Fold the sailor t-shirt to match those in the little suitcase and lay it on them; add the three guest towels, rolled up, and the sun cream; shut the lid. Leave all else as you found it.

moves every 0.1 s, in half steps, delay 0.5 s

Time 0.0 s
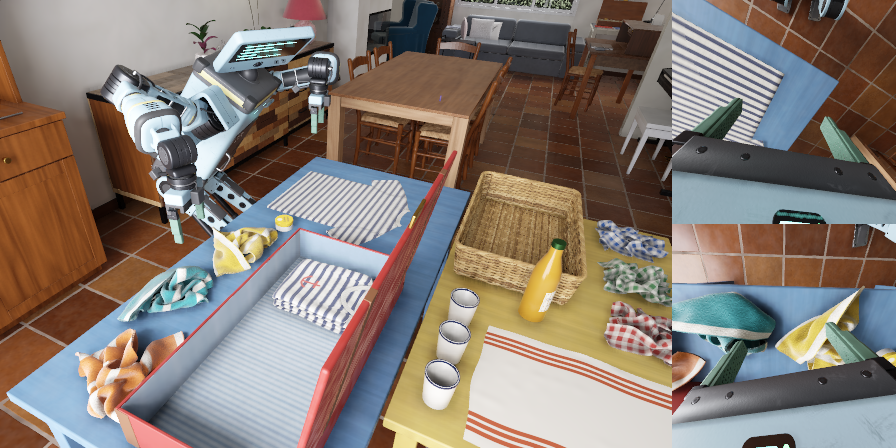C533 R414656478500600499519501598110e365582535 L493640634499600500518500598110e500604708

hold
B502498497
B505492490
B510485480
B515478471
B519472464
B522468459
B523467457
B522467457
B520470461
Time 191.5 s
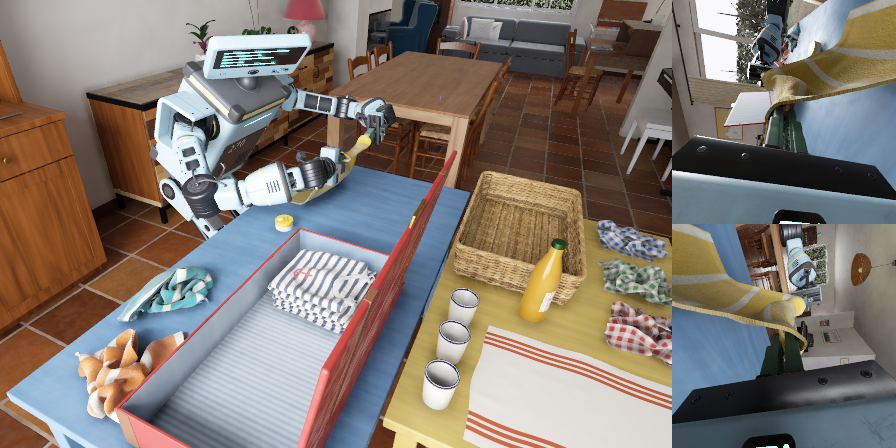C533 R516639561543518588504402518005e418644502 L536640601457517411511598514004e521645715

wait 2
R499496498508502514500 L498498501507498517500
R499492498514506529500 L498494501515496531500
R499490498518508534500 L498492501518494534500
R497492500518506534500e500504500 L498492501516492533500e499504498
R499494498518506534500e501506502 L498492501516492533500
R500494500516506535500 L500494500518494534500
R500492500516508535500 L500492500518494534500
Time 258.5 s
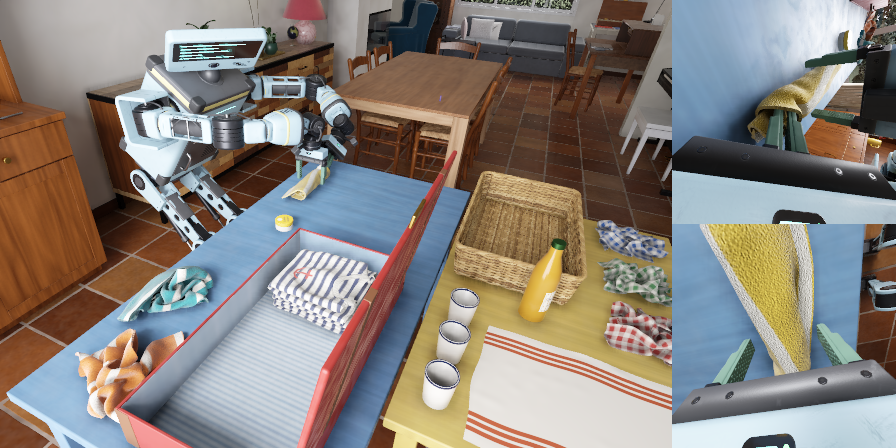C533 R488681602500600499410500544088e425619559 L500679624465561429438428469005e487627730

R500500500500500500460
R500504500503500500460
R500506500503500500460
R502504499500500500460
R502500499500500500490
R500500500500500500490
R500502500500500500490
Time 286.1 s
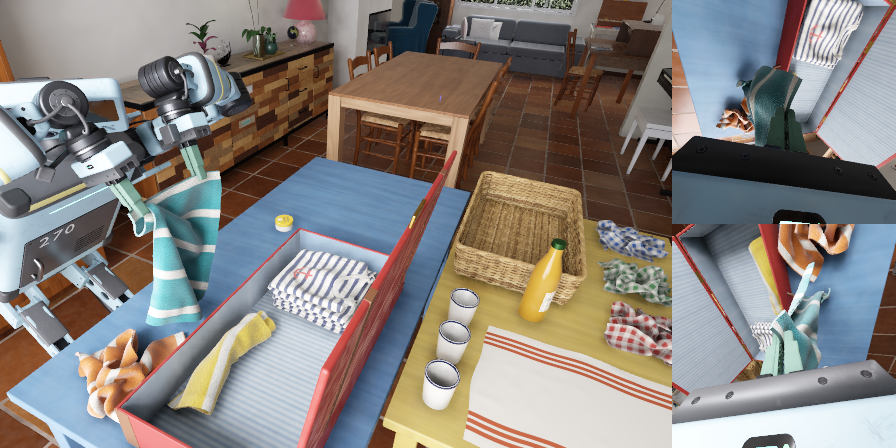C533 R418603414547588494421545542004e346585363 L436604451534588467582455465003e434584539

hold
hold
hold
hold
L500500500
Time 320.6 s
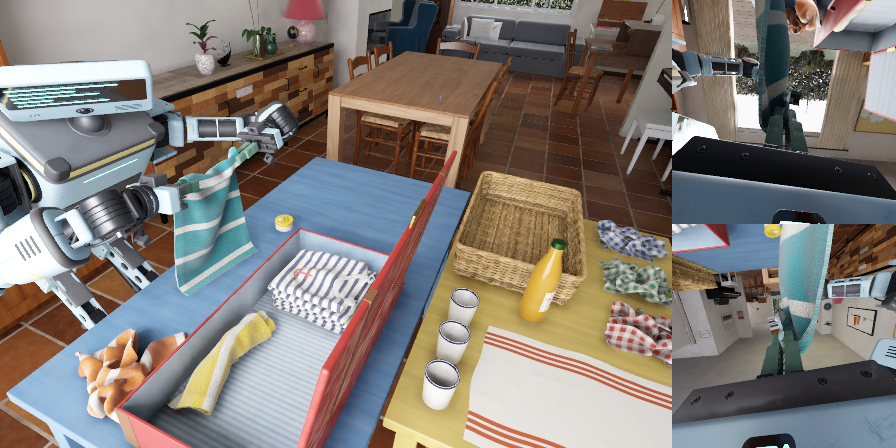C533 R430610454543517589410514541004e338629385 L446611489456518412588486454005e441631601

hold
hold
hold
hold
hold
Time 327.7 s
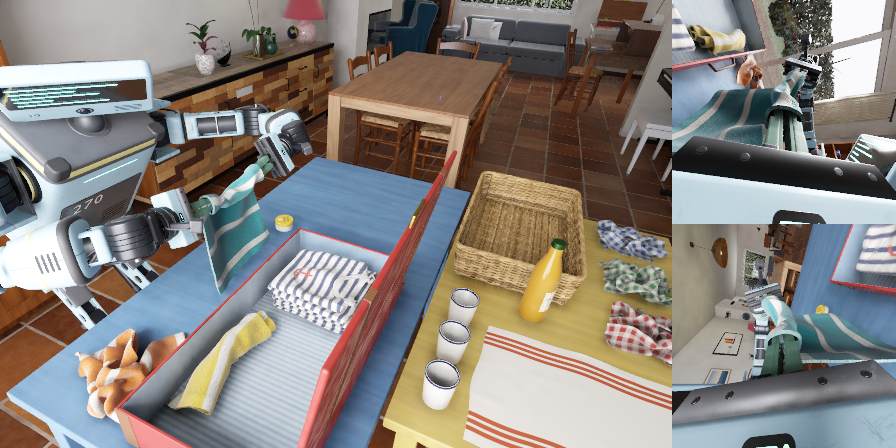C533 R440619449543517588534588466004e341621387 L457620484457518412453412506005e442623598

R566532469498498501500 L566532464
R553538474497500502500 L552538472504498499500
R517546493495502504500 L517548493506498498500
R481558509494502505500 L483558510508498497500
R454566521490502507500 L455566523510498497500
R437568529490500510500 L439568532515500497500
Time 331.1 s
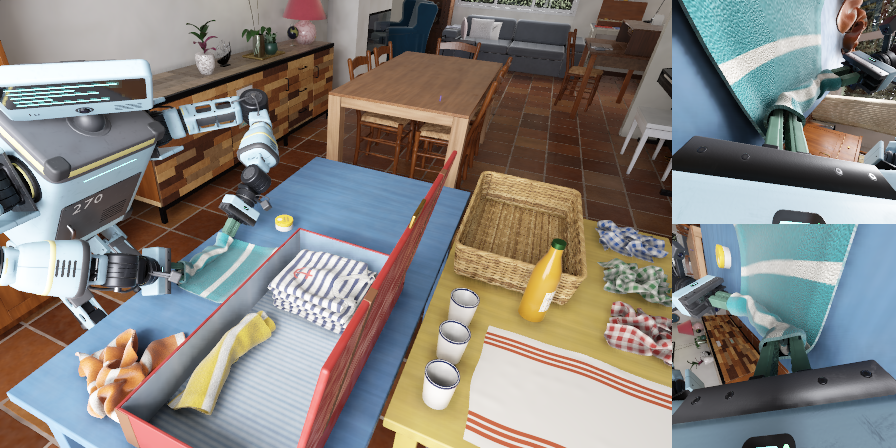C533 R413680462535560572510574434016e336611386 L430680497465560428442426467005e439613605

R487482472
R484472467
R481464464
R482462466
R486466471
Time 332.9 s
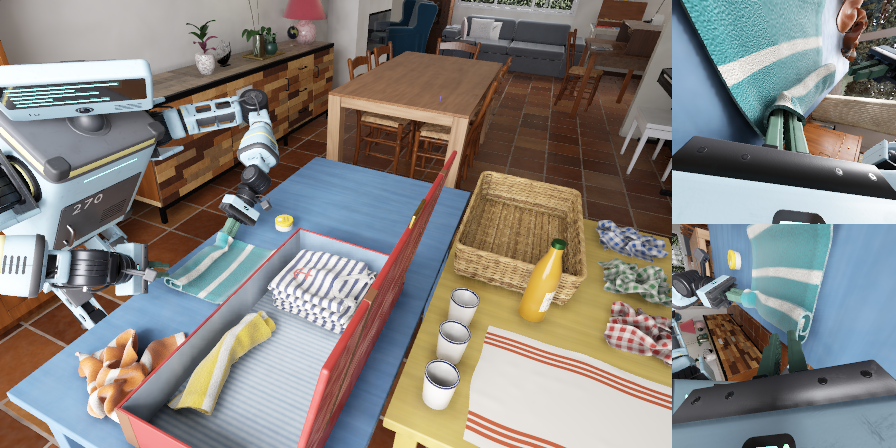C533 R406668448535560572511573433011e321606383 L430680497465560428442426467005e439613605

R514508485479484471500
R515508484476482468500
R518508484472480466500
R521506482470478462500
R521506482468474459500
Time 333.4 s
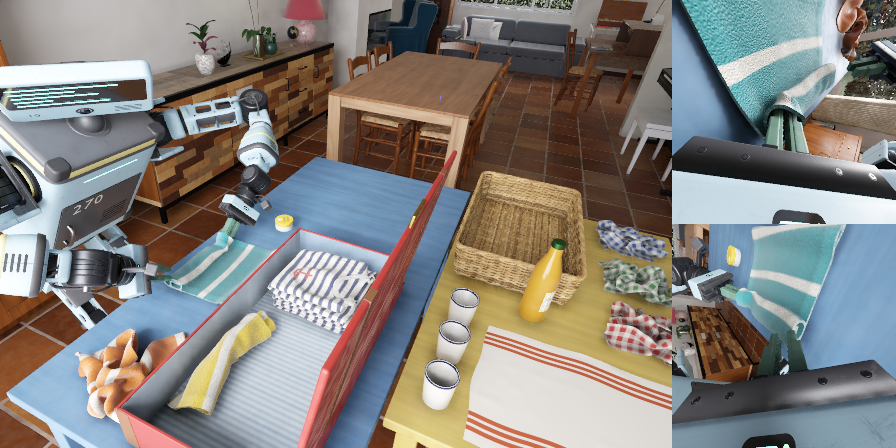C533 R408669447538562568526564427011e321606383 L430680497465560428442426467005e439613605

R523504481464474457500
R525502480461472454500e500500500
R526498478457468452500e496504498
R528496477453466450500e499510498
R527494480452466448500
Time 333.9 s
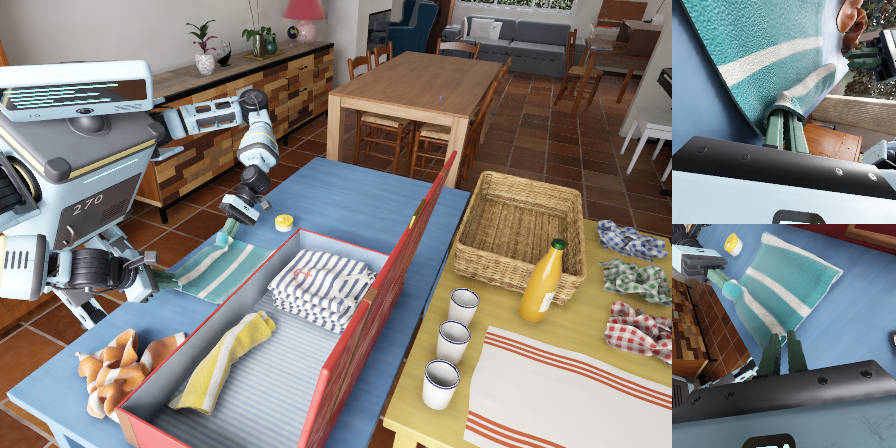C533 R413671442547565560558528423011e320609382 L430680497465560428442426467005e439613605

R529490482449464448500
R529488482446464446500
R528484484443464445500
R528480487439462443500
R526476488437460444500
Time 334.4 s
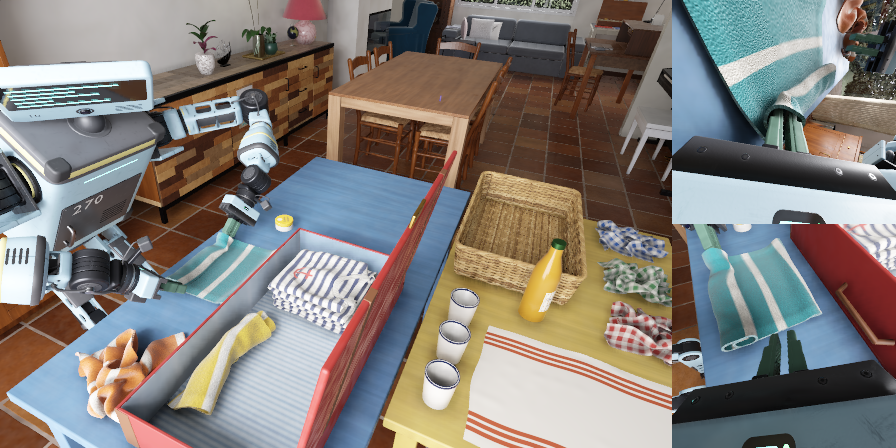C533 R420671437559563551577475441011e320611382 L430681497465560428442426467005e439613605

R522474489436460443500
R520472493432462441500
R518472497429462440500
R514470502426462440500
R511468505425462438500
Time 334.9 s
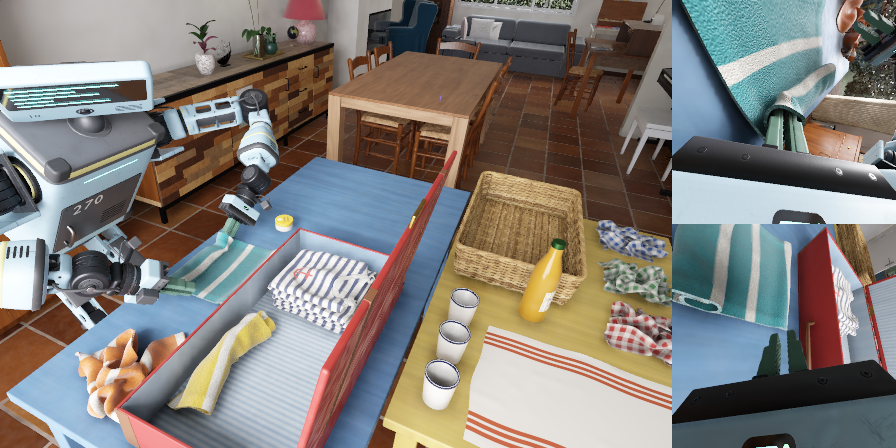C533 R427667432573553543560420496011e320614381 L430680497465560428442426467005e439613605

R508470507425464438500
R503470510424466437500
R498474514424466437500
R495474516422466438500e497508500
R491476519422468438500e497506500
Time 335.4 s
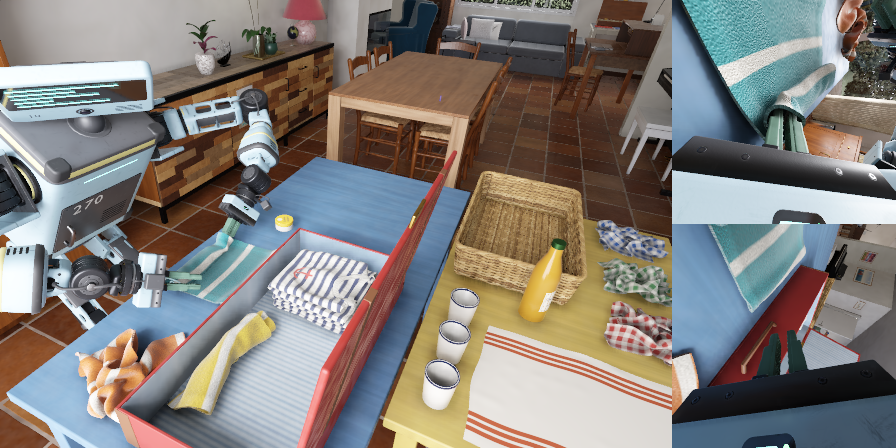C533 R433659431584535542494428570011e319617380 L430680497465560428442426467005e439613605

R485482521424470437500e494510499
R482486523426470435500e497512500
R479490523427470437500e494510499
R479496523428472436500e497510500
R477498522428472436500e494510499
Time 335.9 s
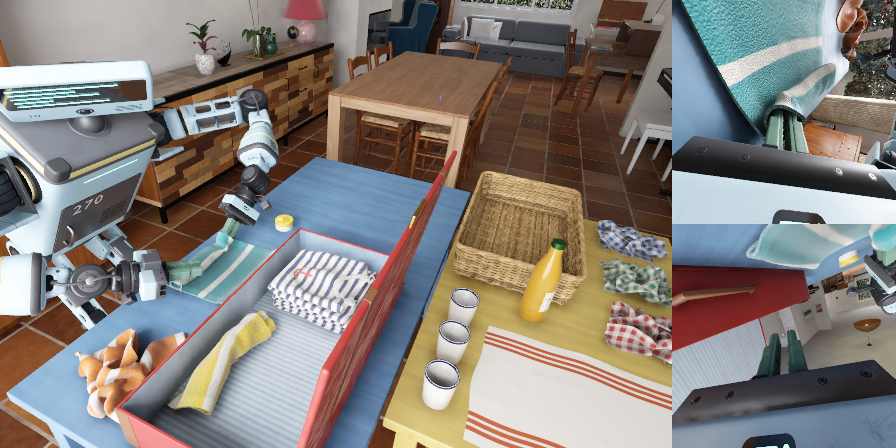C533 R433652434584519550449500586011e318620380 L430680497465560428442426467005e439613605

R474504522432472438500e494512499
R473508520436472440500
R471512518438474442500
R471518518439474443500
R472520516442472444500
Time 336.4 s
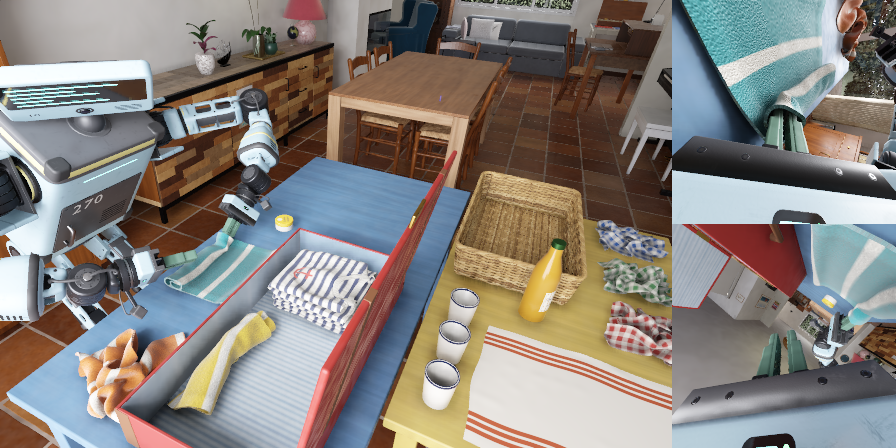C533 R428648440577510563456580541011e316623380 L430680497465560428442426467005e439613605

R474522512446472446500
R474524509448472449500
R473526507450474452500e494500499
R475526506454474454500e497500500
R477526502458474456500
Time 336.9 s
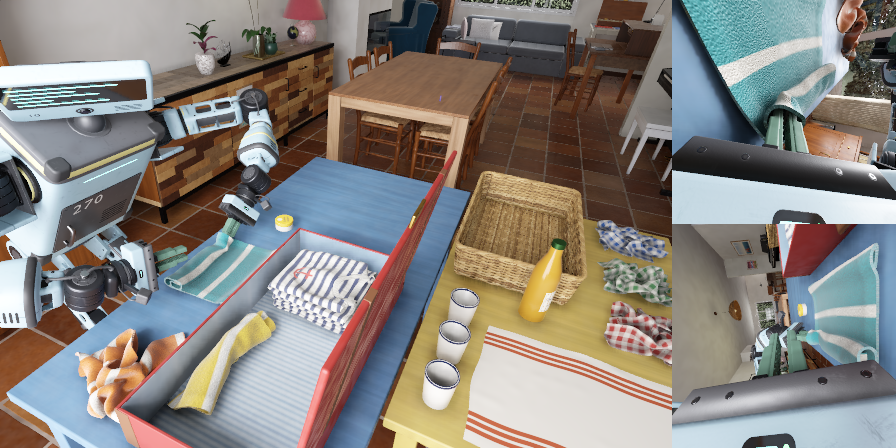C533 R420651446565513575508597477011e314626379 L430680497465560428442426467005e439613605

R480528500461476459500
R480528500464478464500
R482526499466478468500
R485524496469478471500
R486522495474480474500
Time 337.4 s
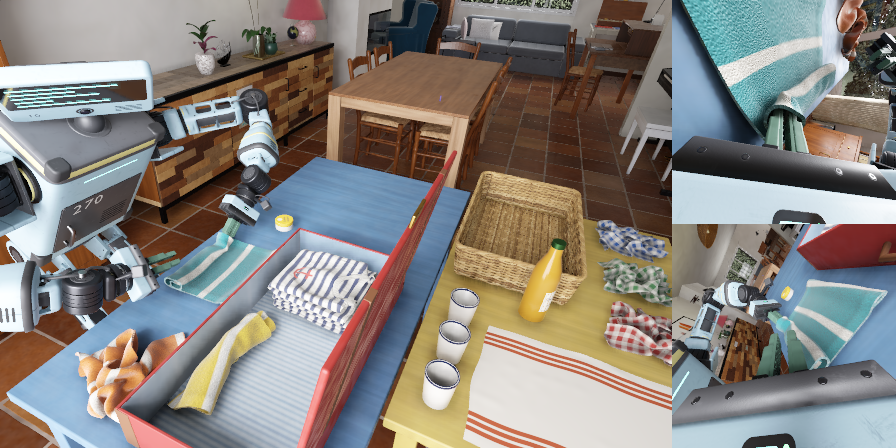C533 R413658448552524582562556445011e313628379 L430680497465560428442426467005e439613605

R486520495476482478500
R489518495480486480500
R490514497483486483500
R492512496485488486500
R495510496489492488500
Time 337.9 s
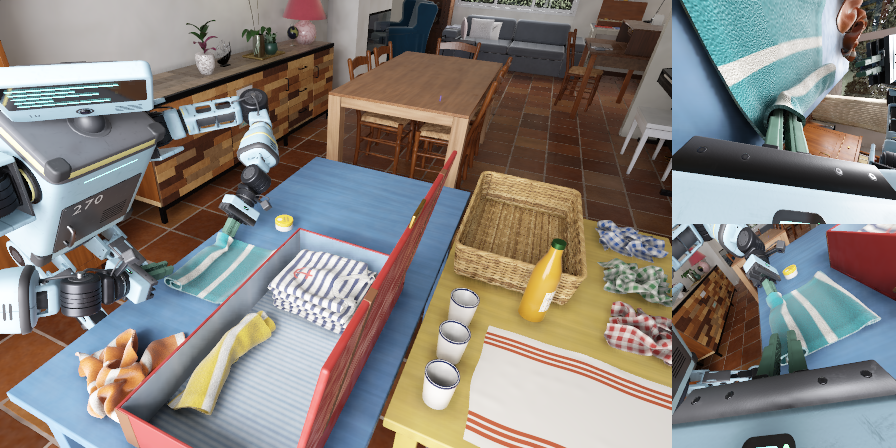C533 R408666447544536582585514449011e312630379 L430680497465560428442426467005e439613605

R496508498492494493500
R497504500495496496500
hold
hold
R501504504500500500540
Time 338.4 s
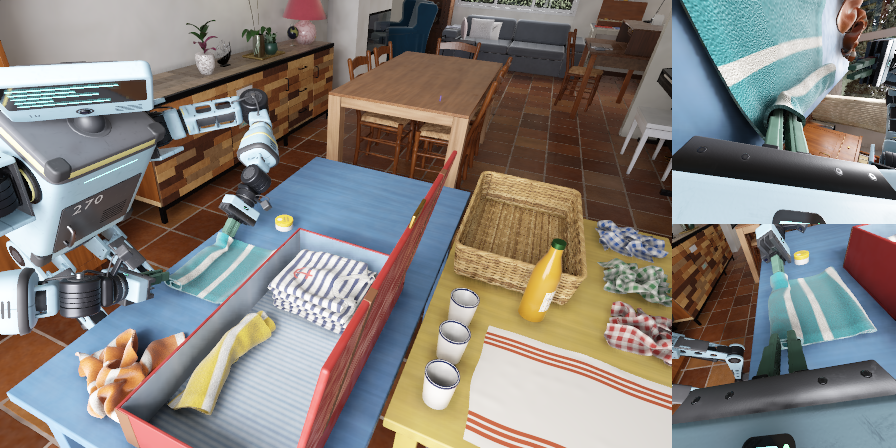C533 R405669446540542581591493459011e312630379 L430680497465560428442426467005e439613605

R503510508500500500540
R505514514503502500540
R506518515506502501540
R509520519507502502540
R511520519506502501500
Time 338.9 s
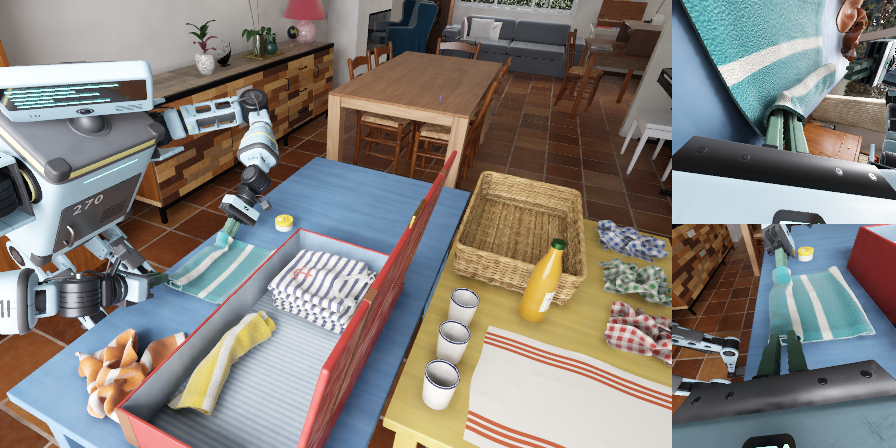C533 R405671446539544581592488462011e311630379 L430680497465560428442426467005e439613605

R512520523
R512520526
R513520528501500502500
R514520527
R512514523
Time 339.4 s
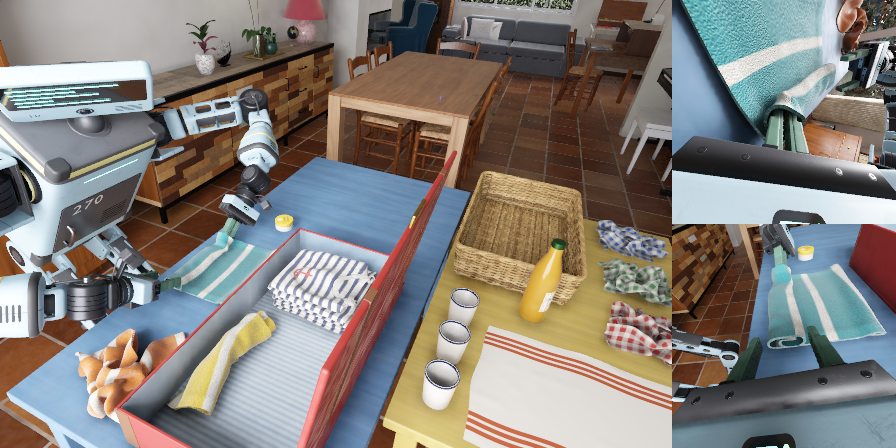C533 R406675450540542582591490461071e314633380 L430680497465560428442426467005e439613605

R507508517
R503504510
hold
R500500500
hold
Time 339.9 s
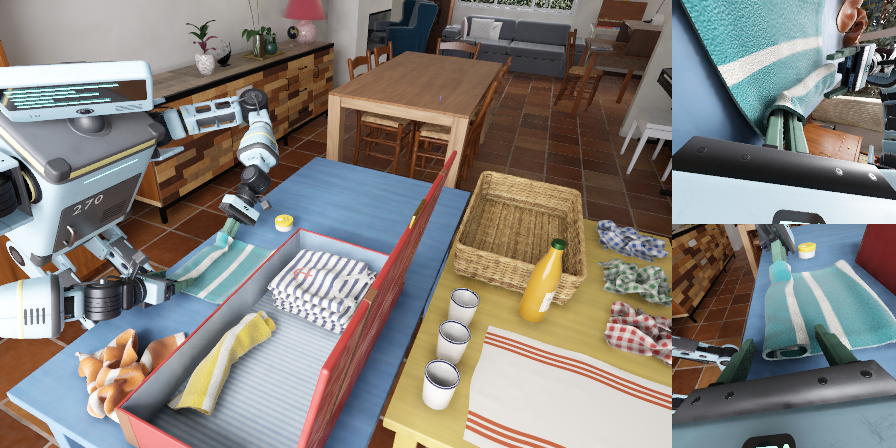C533 R410680457540540582591491460082e321637381 L430680497465560428442426467005e439613605

R502498499500500500460
R502498499499500498460
R500500500499500498460
R500500500500500500460e502490499
R500500500500500500490e502490499
R503498500500500500490e503496500
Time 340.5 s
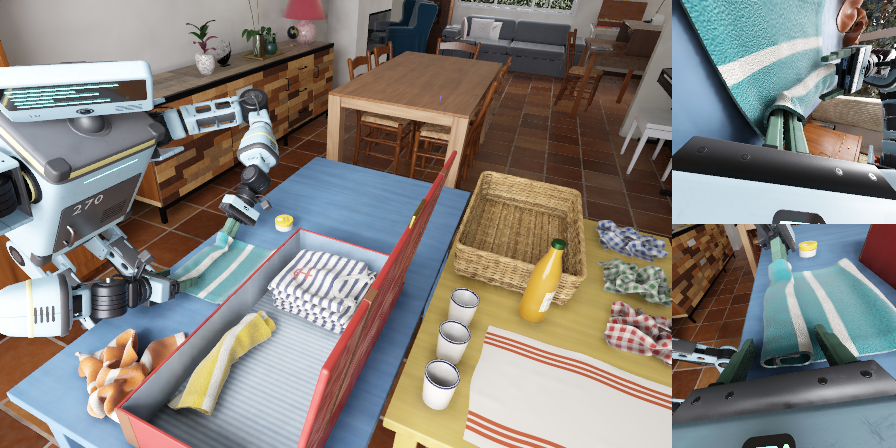C533 R411681459540540582591491460082e323637382 L430680497465560428442426467005e439613605

R500498500500500500490e500498500
R500494500500500500490e500498500
R500494500500500500490
R500496500500500500490
R500498500500500500490
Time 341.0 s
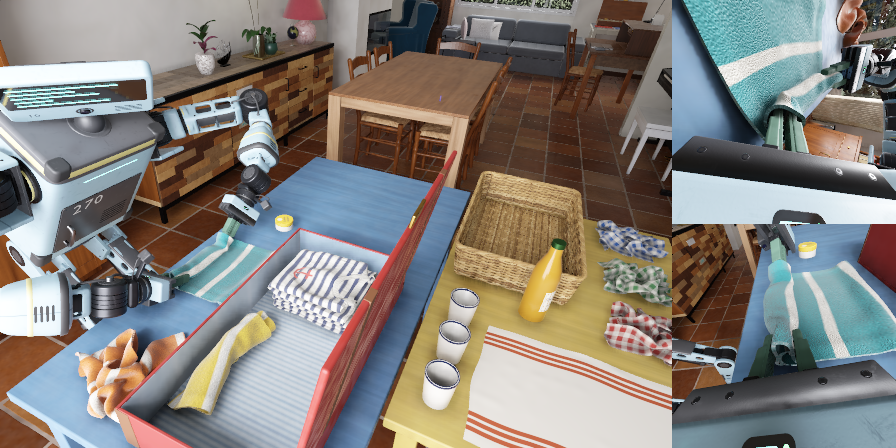C533 R411681459540540582591490460027e323636382 L430680497465560428442426467005e439613605

R500500500498500501492
R500500500498500501493
R500500500500500500493
R500500500500500500493
R500500500500500500494
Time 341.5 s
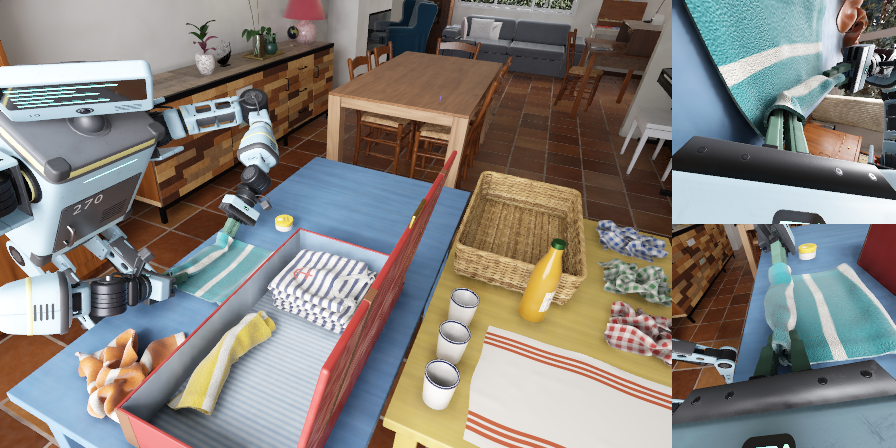C533 R411680459540540582591490460016e323636381 L430680497465560428442426467005e439613605

R500500500500500500494
R500500500500500500495
R500500500500500500495
R500500500500500500495
L500500500500500500516
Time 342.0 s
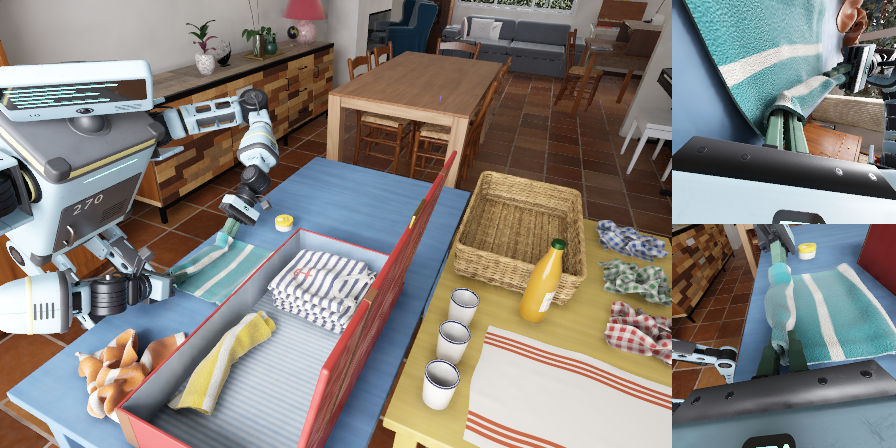C533 R411680459540541582591490460012e323635381 L430680497465560428442426467005e439613605

hold
hold
hold
hold
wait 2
L502498503502500499491
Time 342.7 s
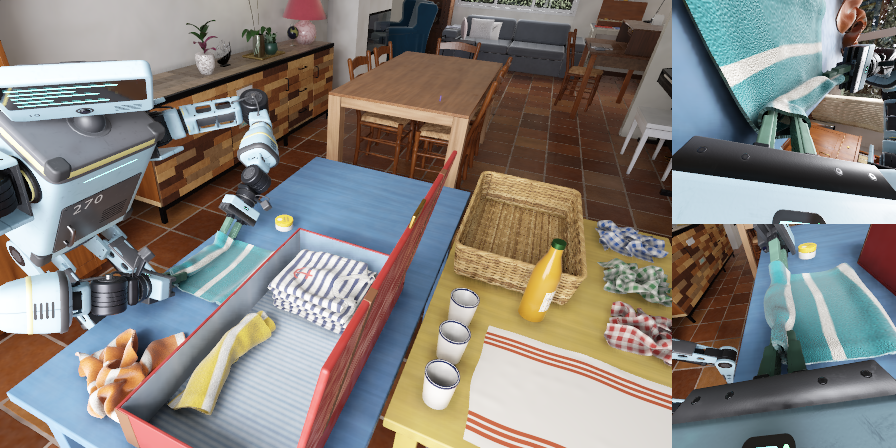C533 R411680459540541582591490460009e323635381 L430680497465560428442426467019e439613605

L505496506502500499491
L507492512
L507490517
L511486522
L516482528
L518472534500500500503
L520462537
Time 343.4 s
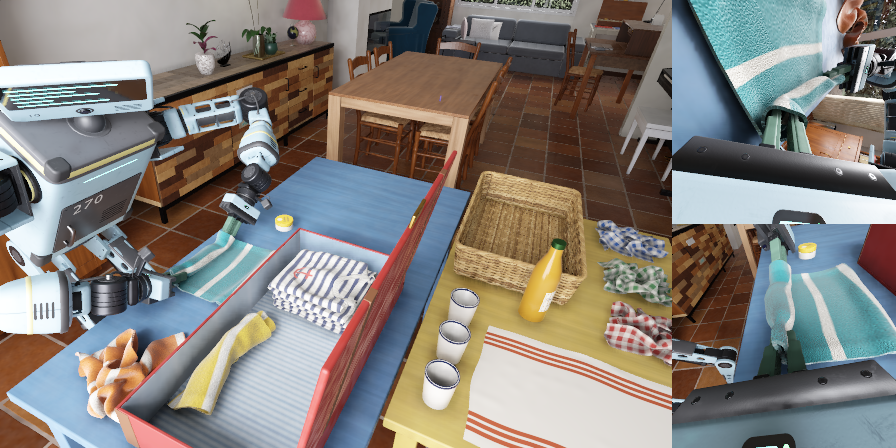C533 R411680459540541582591490460009e323635381 L431679499465560428441426466010e438612606

L519456536500500500497
L515460531
L507476517
hold
hold
